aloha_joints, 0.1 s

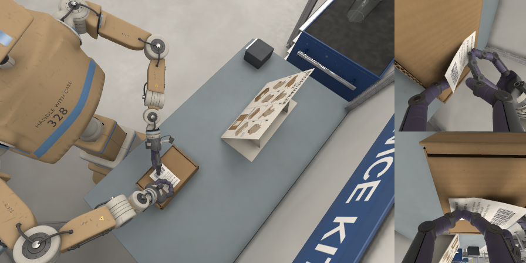R joints 86 30 -114 85 -33 3 -9, 481 -133 93, 22 46 -86, -91 42 0, 0, tips 0 -4 145, 0 8 146. L joints 66 15 -110 89 0 -16 -83, 410 -94 109, 33 -80 -51, 55 -27 79, 22, tips 0 18 146, 0 -22 146. Torso joints 626. Base. Camera 639 -207 1049, -12 34 -93, 95 31 -1
[1.160, 0.257, -1.929, 1.557, 0.004, -0.276, -1.453, 0.18, 0.000, 0.018, 0.146, 0.000, -0.022, 0.146, 1.498, 0.516, -1.995, 1.476, -0.577, 0.057, -0.157, 0.00, 0.000, -0.004, 0.145, 0.000, 0.008, 0.146, 0.626, 0.000, 0.000, 0.000]

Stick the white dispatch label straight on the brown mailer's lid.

[1.161, 0.258, -1.928, 1.559, 0.003, -0.276, -1.452, 0.17, 0.000, 0.018, 0.146, 0.000, -0.020, 0.146, 1.487, 0.508, -2.000, 1.463, -0.575, 0.060, -0.160, 0.00, 0.000, 0.004, 0.142, 0.000, -0.007, 0.140, 0.625, 0.000, 0.000, 0.000]
